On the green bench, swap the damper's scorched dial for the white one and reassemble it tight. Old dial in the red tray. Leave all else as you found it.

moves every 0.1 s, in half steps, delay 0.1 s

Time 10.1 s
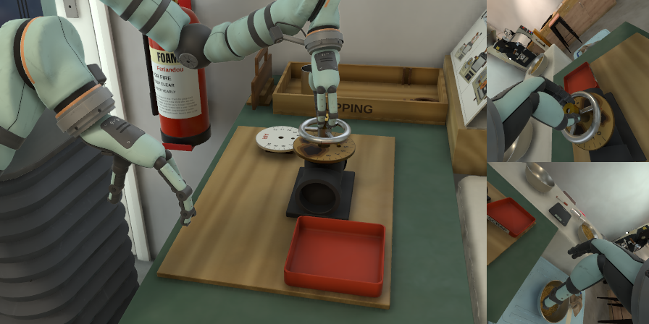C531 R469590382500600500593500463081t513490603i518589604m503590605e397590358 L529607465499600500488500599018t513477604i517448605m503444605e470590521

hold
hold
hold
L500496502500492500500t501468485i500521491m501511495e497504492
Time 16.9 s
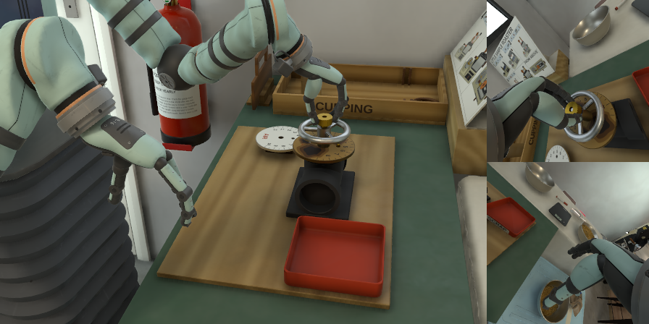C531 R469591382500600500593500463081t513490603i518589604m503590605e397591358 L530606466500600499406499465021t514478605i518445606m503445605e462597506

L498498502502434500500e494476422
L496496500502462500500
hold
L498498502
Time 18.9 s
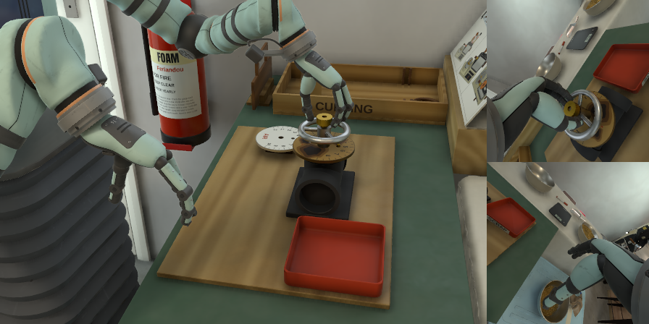C531 R469590382500600500593500463081t513490603i518589604m503590605e397591358 L529606466499600501417499556033t513483605i518438605m503438606e470588534

L500494502498596500500
L500494500498596500500
L500494502498594502500e536470467
L500496502498594502500
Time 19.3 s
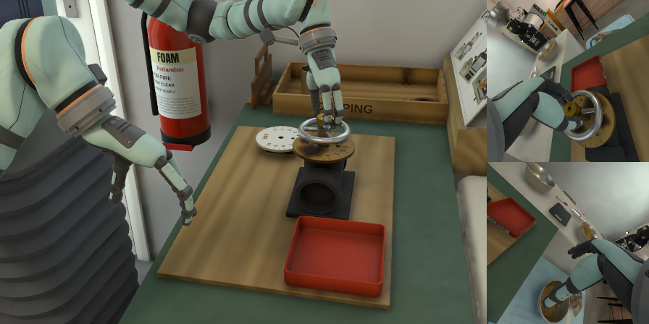C531 R469590382500600500593500463081t513490603i518589604m503590605e397591358 L529606466500600501477499597033t513484605i518438605m503438606e475581537

L498496500500596500500
L498494500500594500500
L496496500500592500500
L496496500500582498500
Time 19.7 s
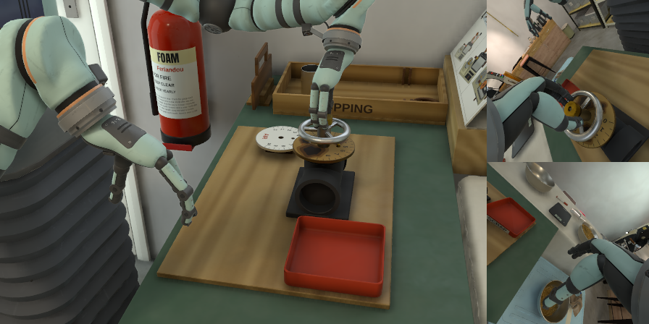C531 R469590382500600500593500463081t513490603i518589604m503590605e397591358 L529606466500600500555500583033t513484605i518438605m503438606e486569522

L498494500500568498500
L498494500502538500500
L498496500502512500500
hold
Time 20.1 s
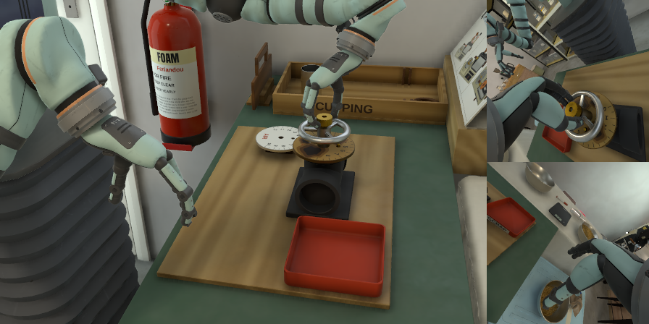C531 R469591382500600500593500463081t513490603i518589604m503590605e397591358 L530606466500600500584500555033t513484605i518438605m503438606e489564514

hold
L496496502500494500500t500496500i500502501m501504500
L496498500500488500500t500494500i500504501m501506500
L498498500500474500500i500505500m500506500
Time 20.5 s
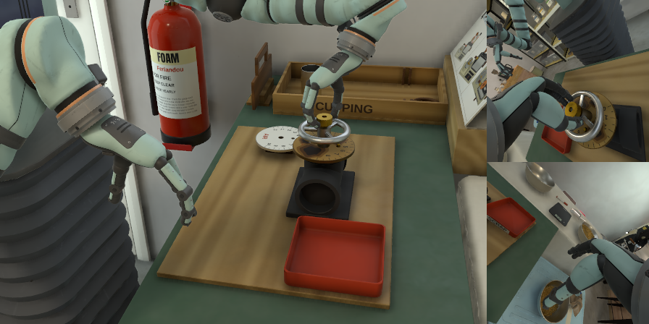C531 R469590382500600500593500463081t513490603i518589604m503590605e397591358 L529606466500600500583500555032t513483605i518438605m503438606e489564514

L498496500500456500500t500497500i500507500m500506500
L496496500500432500500t500500499i500507500m500506500e474544552
L496498500500412500500t500498499i500502499m500502499
L496498502500404500500t501493499i499502499m500501499
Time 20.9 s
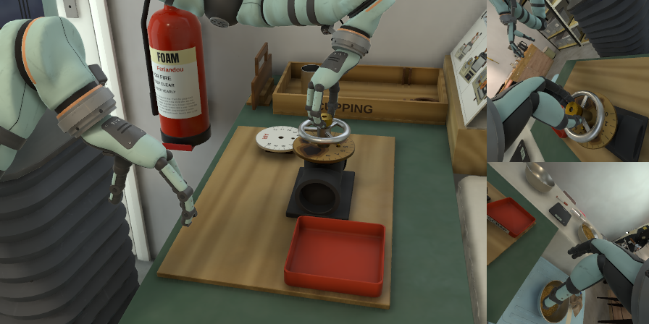C531 R469591382500600500593500463081t513490603i518589604m503590605e397591358 L529606466500600501553499585023t512481605i518445606m503445606e484573526

L498498502500402500500t501488498i499504498m500502498
L500496500498402498500t502487497i499506498m500505498e457538545
L498496500498402498500i500507498
L498498498498404500500e470528522
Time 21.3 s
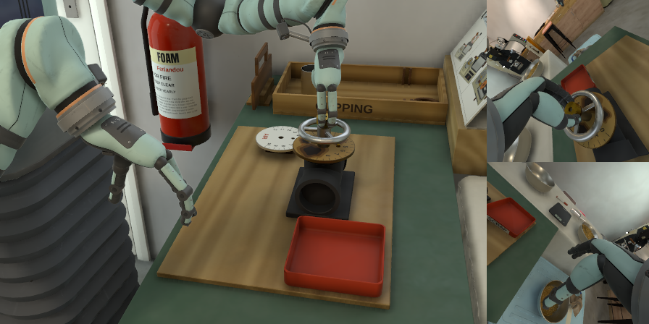C531 R469590382500600500593500463081t513490603i518589604m503590605e397590358 L529606466500600501480499598021t513478604i518444605m503444606e475581537

L498498498500404500500
L498496498500402500500e483528485
L498496498500402500500
L500496500500402500500
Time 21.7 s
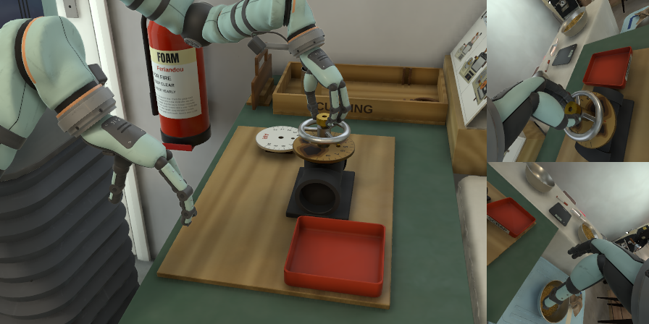C531 R469590382500600500593500463081t513490603i518589604m503590605e398591358 L529606465499600500418499558021t513478604i518444605m503444606e471587535

L500496500502402500500e488532423
L498496500502402500500
L498496500502404500500
L500496500504404500500
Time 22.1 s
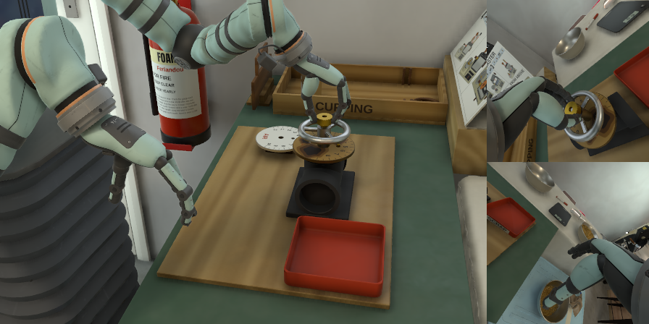C531 R469590382500600500593500463081t513490603i518589604m503590605e397590358 L530606465499600498400499495021t513478604i518444605m503445606e468592521

L498496500504404500500
L498496500504414500500
L498496500504432502500
L496496500502462502500
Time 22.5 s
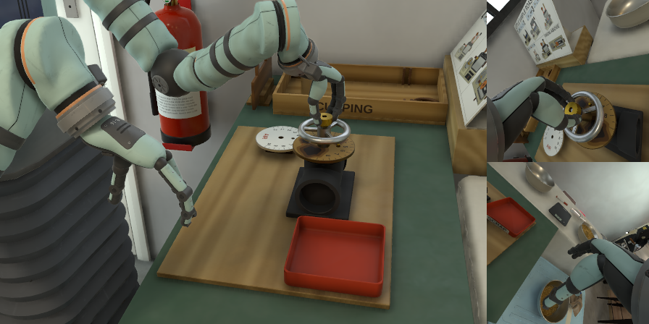C531 R469591382500600500593500463081t513490603i518589604m503590605e397590358 L530606466500600498428499431021t513479604i518445605m503445605e462594494

L496496500502488500500
hold
hold
L496496500500504500500t500492499i499505499m500503499
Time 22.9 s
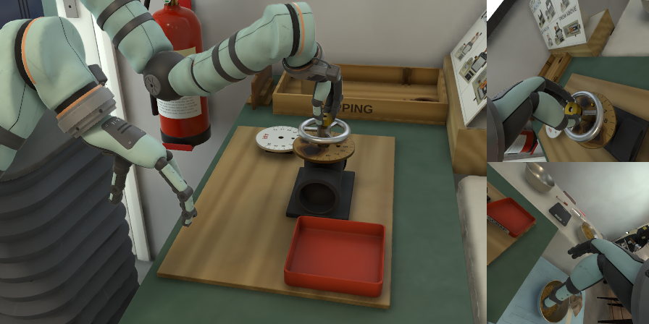C531 R469591382500600500593500463081t513490603i518589604m503590605e397591358 L530606466500600499441500419021t513478604i518445605m503445606e460592487

L496496500500512500500t500497500i500502500m500501500
L496496500500526500500t500501500i500500499m500499500e511508537
L498496500500544500500t500502500i500499500m500499500
L498498502500570500500t500503500i500499500m500499500
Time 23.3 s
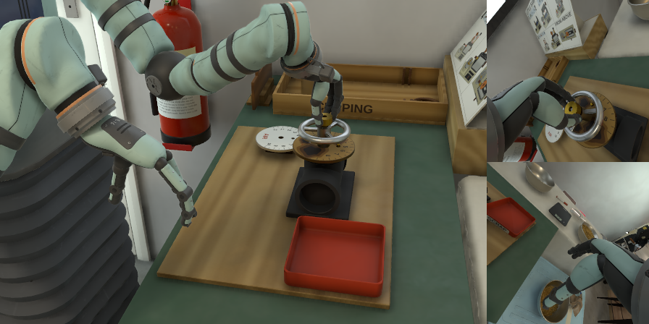C531 R469591382500600500593500463081t513490603i518589604m503590605e397590358 L530605465500600500433500426023t513479605i518443606m503443606e461593491

L498498502500588500500t500503500i500498500m500498500
L496498502500596502500t500504500i500497500m500496500e538484632
L496498500500598502500t500502500
L498496502498598502500i500498500
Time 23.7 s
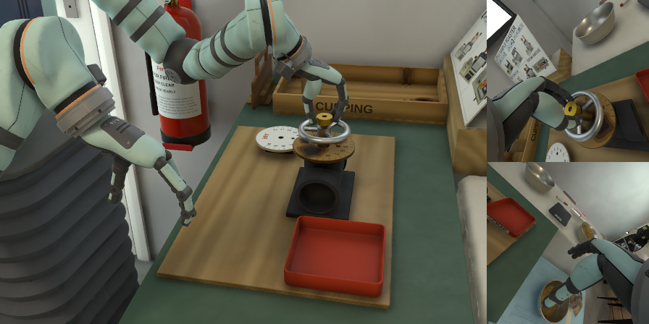C531 R469590382500600500593500463081t513490603i518589604m503590605e397591358 L530606465500600501402500479028t513482605i518441605m503441606e467593516

L498496502498598502500m501499499
L498494502498598500500
L498494502498598500500i499499500
L500494502498598502500e514470525
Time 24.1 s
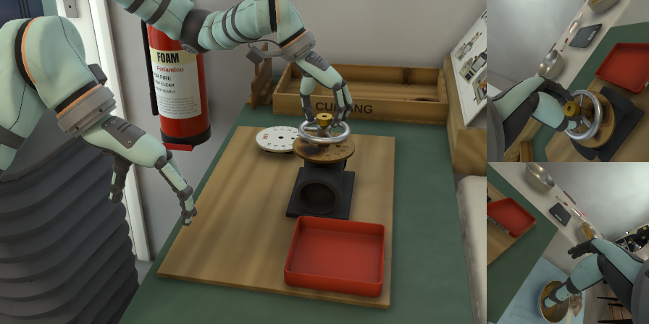C531 R469590382500600500593500463081t513490603i518589604m503590605e398591358 L529606465500600501415499552031t513483605i518439605m503439605e471585536

L500494502498598502500
L500494500498598500500
L500496500498598500500e532474468
L500496502498596500500
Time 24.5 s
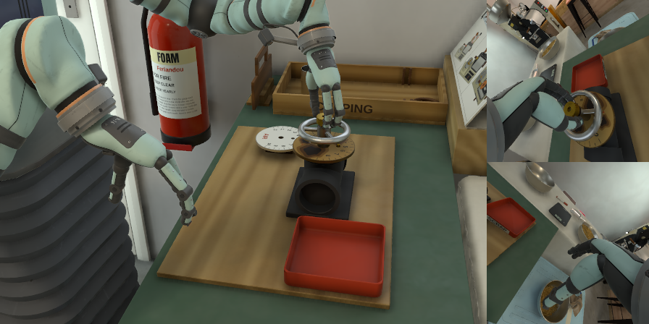C531 R469590382500600500593500463081t513490603i518589604m503590605e397591358 L529606466500600501474499596032t513483605i517439605m504439605e476578539

L498496500498598500500
L498494500500598500500
L498494500500594500500
L498494500500584500500
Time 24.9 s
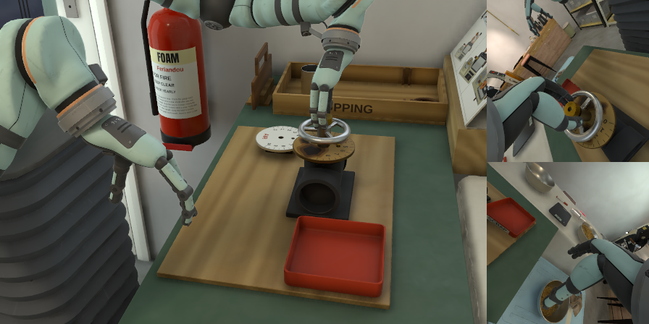C531 R469590382500600500593500463081t513490603i518589604m503590605e397591358 L529606466500600500547500588032t513483605i517439605m504439605e484571527

L498496500502568500500
L496496500502538500500
L496496500502512500500
hold
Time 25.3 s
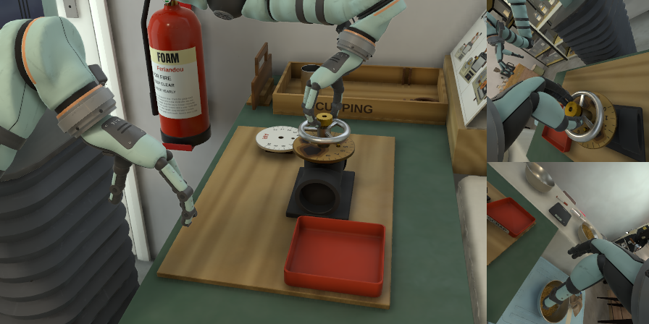C531 R469591382500600500593500463081t513490603i518589604m503590605e397591358 L529606466500600500584500555032t513483605i517439605m504439605e489563514

L498496502500500498500
hold
hold
L496498500500496500500t500497500i500503500m500502500
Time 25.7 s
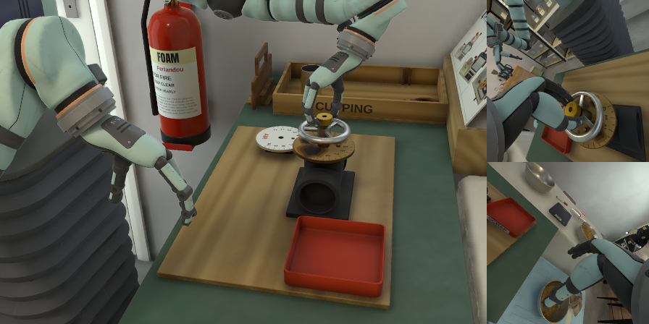C531 R469590382500600500593500463081t513490603i518589604m503590605e397591358 L529606466500600500584500554032t513483605i517439605m504439605e489562514

L496496500500490500500t500495500i500506500m500505500
L496496500500474500500t500495500
L496498500500456500500t500495500i500506500m500505500
L498498500500432500500t500500499i500506500m500505500e478540552
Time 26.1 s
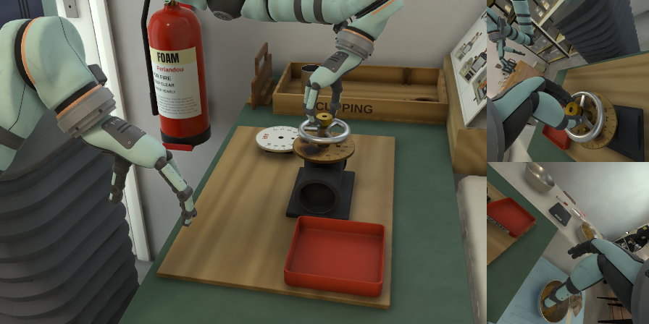C531 R469591382500600500593500463081t513490603i518589604m503590605e397591358 L529606466500600500578500562025t513480605i517443606m504442605e489564517

L498496500500412500500i500501500m500505500
L498496500498404500500t501495499i500503499m500500499
L498498502498404500500t501489498i500505498m500500499e458540559
L498498502498404500500t501486497i500508497m500502498
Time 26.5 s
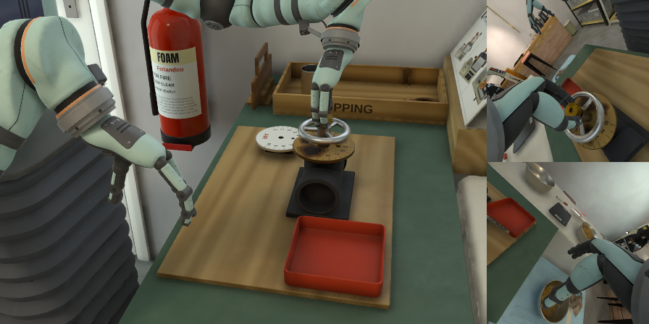C531 R469590382500600500593500463081t513490603i518589604m503590605e397591358 L529605466500600501527499596023t512481604i518445606m504445606e482573531

L498498500500404500500
L498498498500404500500t501490498m500504499e472526524
L498496498500402498500t502490498
L498496500500402498500e483526491
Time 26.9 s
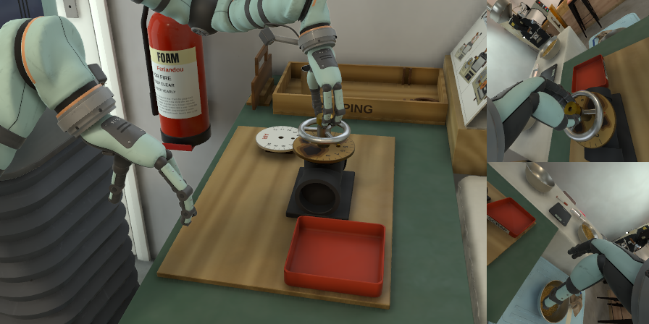C531 R469590382500600500593500463081t513490603i518589604m503590605e397591358 L529606466499600501447499585021t512478604i518445605m503443605e474580540

L500498500500404498500
L500498500500404500500
L498496500500402500500
L498496500502402500500e489538409
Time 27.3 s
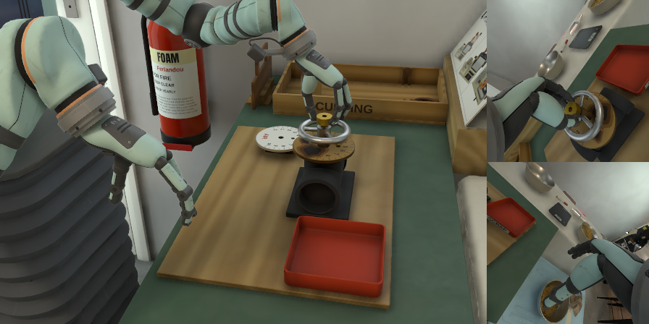C531 R469590382500600500593500463081t513490603i518589604m503590605e397591358 L530606465499600500407499536021t513478604i518445605m503444605e472585535

L500496500502404500500
L500496502502404498500
L498496502504404498500
L498496502504414500500
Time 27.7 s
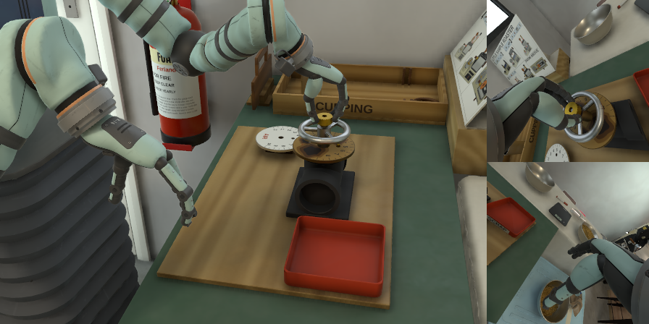C531 R469590382500600500593500463081t513490603i518589604m503590605e398591358 L530605465500600498407499463021t513479604i518445605m503444605e468593513

L496496500502432502500
L496496500502462500500
L496498500504488500500
hold
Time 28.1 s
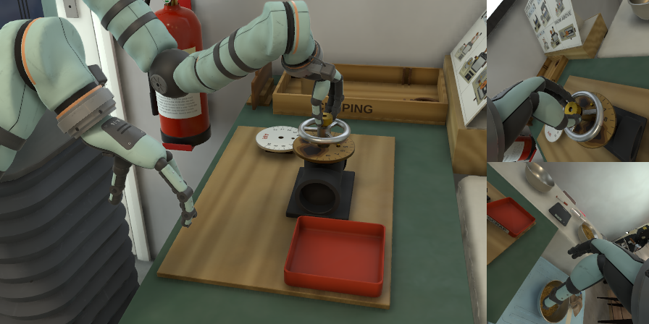C531 R469591382500600500593500463081t513490603i518589604m503590605e398591358 L530605466500600499437499423021t513478604i518445605m503444605e462592491

hold
L496496500500504500500t501492499i499506499
L496496500500512500500t500497500i500502500m500501500
L496496500500526500500t500501500i500500499m500499500
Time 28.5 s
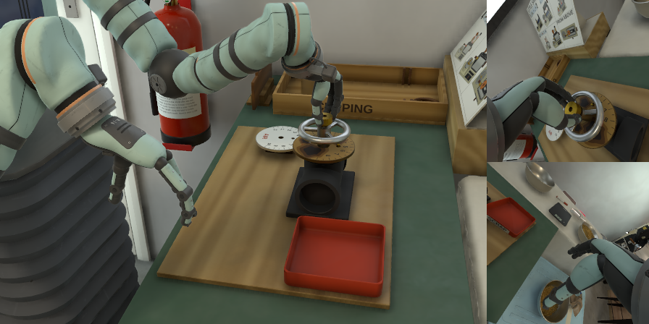C531 R469591382500600500593500463081t513490603i518589604m503590605e397591358 L530605465500600500436500423021t513478605i518444606m503444605e463593492

L498498500500544500500t500502500i500499500m500499500e521504567
L498498502500568500500t500503500i500499500m500498500
L496496502500588500500t500503500i500498500m500498500
L496498502500596502500t500504500i500497500m500497500
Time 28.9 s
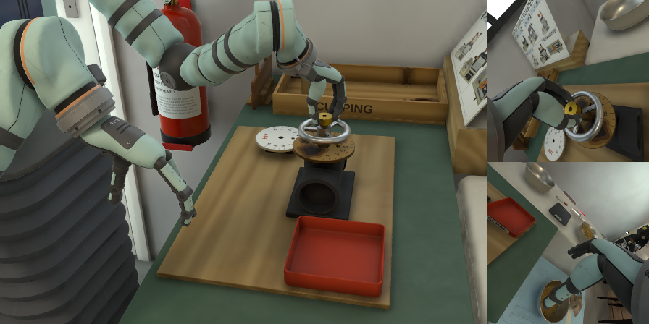C531 R469590382500600500593500463081t513490603i518589604m503590605e397591358 L530605465500600500410501456026t513480605i519442606m503442606e468593513

L498498502498596502500t500503500e533456624
L498496500498598502500i500498500m500498500
L496496500498598502500
L498494502498596500500i499499500
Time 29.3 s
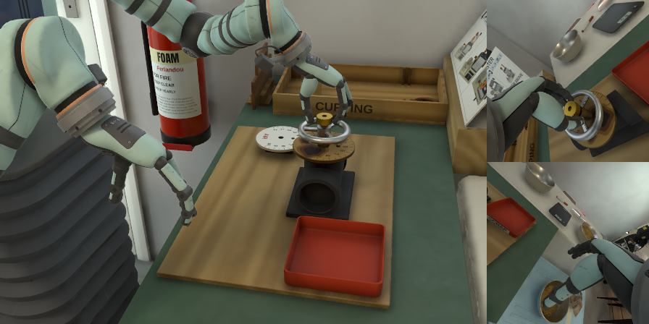C531 R469590382500600500593500463081t513490603i518589604m503590605e397591358 L529606465500600501402499520031t513483605i519440606m503439606e473586532

L498494502498596500500
L500494502498598500500t500499500e510474521
L500494502498598500500
L500496500498596500500e525480480
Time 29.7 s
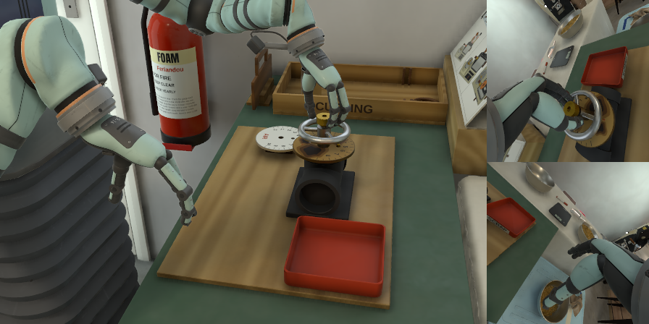C531 R469590382500600500593500463081t513490603i518589604m503590605e397591358 L529606466500600501449499586032t513483605i518439606m503439606e476577542

L500496500498594502500
L500494500498596502500
L498494500500598500500
L498496500500596500500
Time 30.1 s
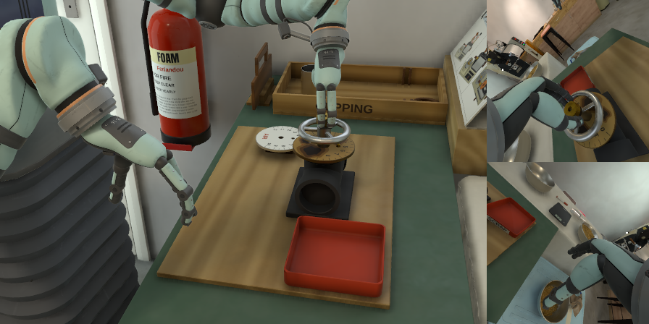C531 R469590382500600500593500463081t513490603i518589604m503590605e398591358 L529606466500600501521500598031t513483605i518439606m503439606e483571532

L498496500500594500500
L496494500500584500500
L496494500500568498500
L498496500502538498500
